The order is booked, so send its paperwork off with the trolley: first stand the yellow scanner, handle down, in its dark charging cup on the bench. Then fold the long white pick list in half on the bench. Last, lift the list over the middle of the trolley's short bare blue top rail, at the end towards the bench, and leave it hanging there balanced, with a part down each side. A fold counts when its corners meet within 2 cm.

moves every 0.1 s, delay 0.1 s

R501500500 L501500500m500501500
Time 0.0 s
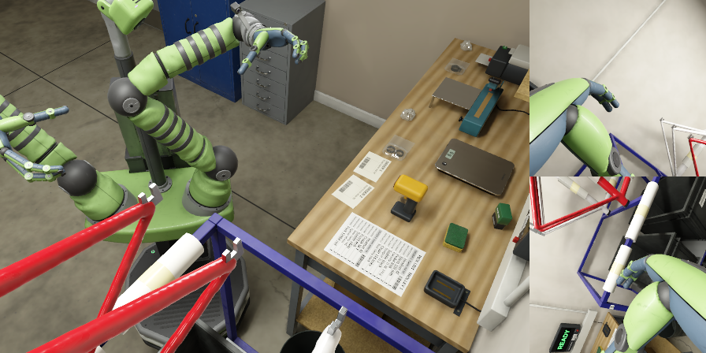C547 R396645411597517515508536407118t515472641i523610644m506610644e290674495 L504633462487507401408536515118t515527641i523390644m506390644e410672481

L504504506501499499500t500495502i500506500m500506500
L508511514502498496500t500489502i500512500m500512500
L515521526504496493500t500489502i500512500m500512500
L521529537505494491500t500491503i500512500m500512500e513490512
L526536543506492490500t500490500i500512500m500512500e518487514
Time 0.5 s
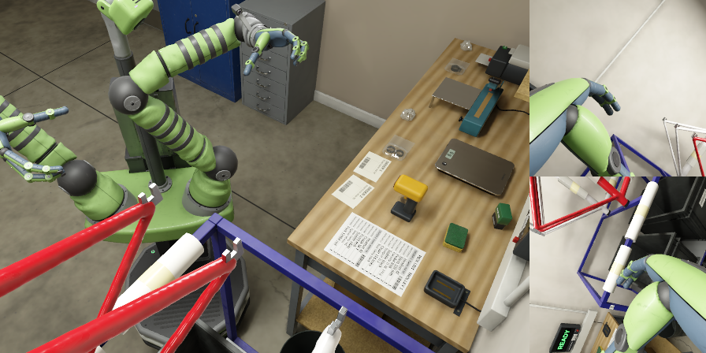C547 R396645411597517515508536407118t515472641i523610644m506610644e290674495 L506636465489509401409539514102t515518643i523401644m506400644e411671483

L528539546507492489500i500505500m500505500e521486515
L530541545507492489500t500495498i500505500m500505500e523485519
L531541544507492489500t500501499i500503500m500503500e526484521
L532542542506492490500e528484522
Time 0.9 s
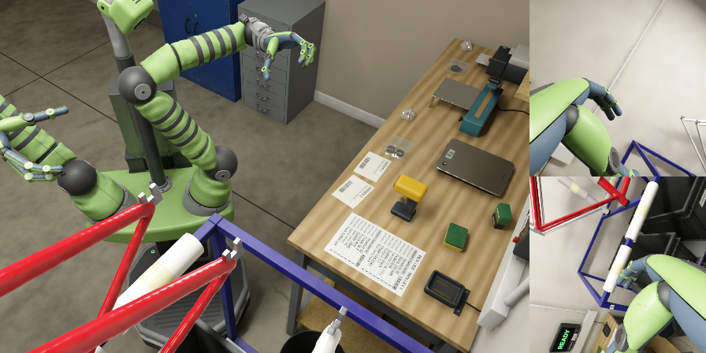C547 R396645411597517515508536407118t515472641i523610644m506610644e290674495 L516650481500517401414550509085t515510646i523410644m506410644e417666488

L533543541506492491500t500496498e530484522
L534543539506492493500e534485523
L535544538506492494500t500496500e537486523
R501499500 L537544535506492495500t500499500i500501500m500501500e541487523
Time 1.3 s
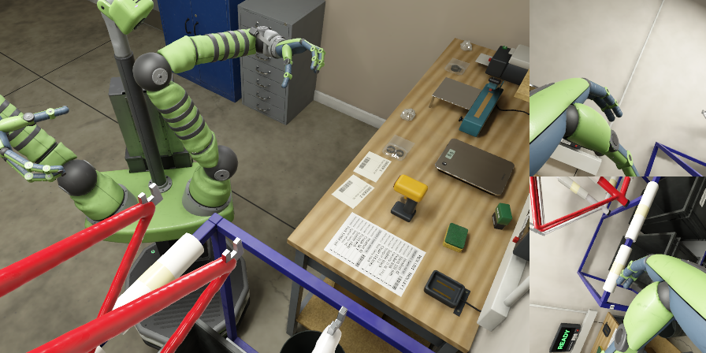C547 R396645411597517515508536407118t515472641i523610644m506610644e290674495 L528665495512523403419559504081t515509643i523413644m506413644e428661496

L538545533506493495500t500495502i500504500m500502500e545488523
L540545530505493496500t500499500i501500500m501500500e549489523
R501500500 L541546528505493497500i500499500m500499500e553490522
L543546525504494499500m500499500e556493520
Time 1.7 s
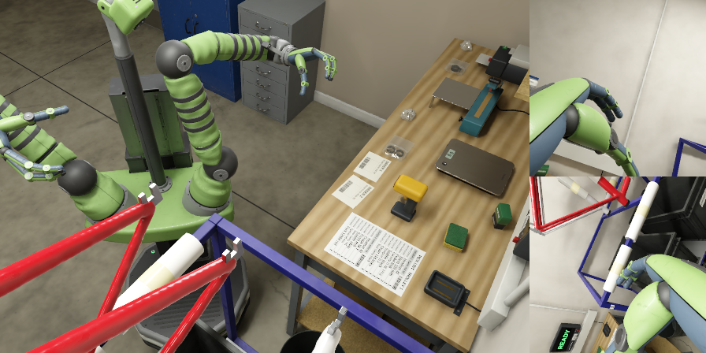C547 R396645411597517515508536407118t515472641i523610644m506610644e290674495 L541681507522528407423564501075t515504644i523415644m506414644e443656504

L544546523504494500500e561495517
L545547520504495501500e565499514
L546547517504495502500e569502509
L547547513504496504500e572506505
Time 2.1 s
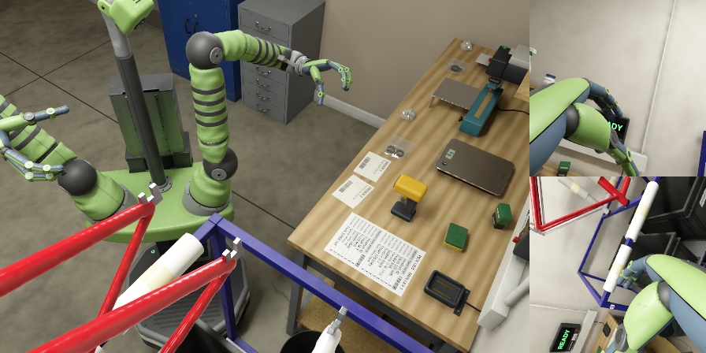C547 R396645411597517515508536407118t515472641i523610644m506610644e290674495 L557697516529532410424565499076t515505644i523413644m506413644e464654510

L549546511503496505500
L549546508503497505500
L550546506503497506500
L550546503503498507500
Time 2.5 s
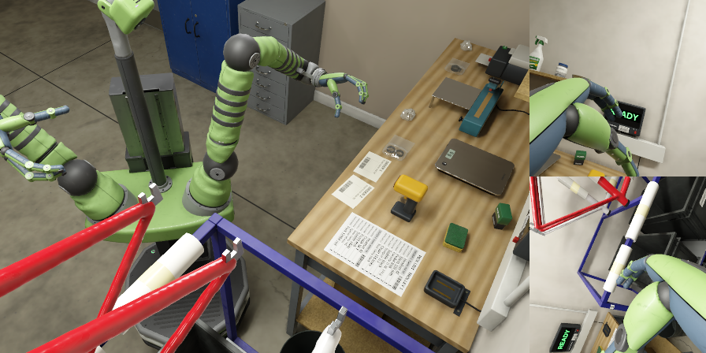C547 R396645411597517515508536407118t515472641i523610644m506610644e290674495 L574714520531537412421561498076t515505644i523413644m506413644e490657511

L551545501503498508500
L551546498503499508500
L551545497503499508500
L551545495503500508500
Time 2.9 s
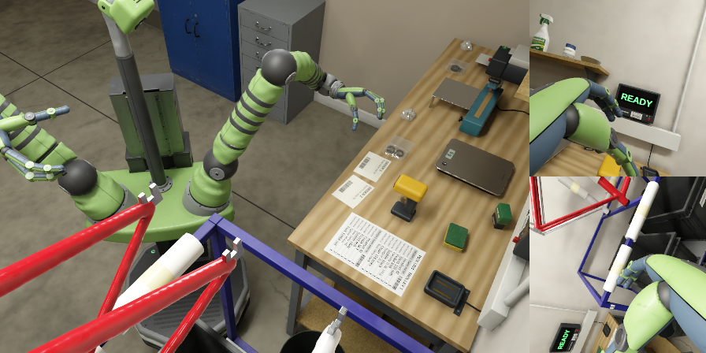C547 R396645411597517515508536407118t515472641i523610644m506610644e290674495 L591730521528543414416554499076t515505644i523413644m506413644e515667506

L551544494503500509500
L552544492503501509500
L551544492504501509500
L551544491504502509500
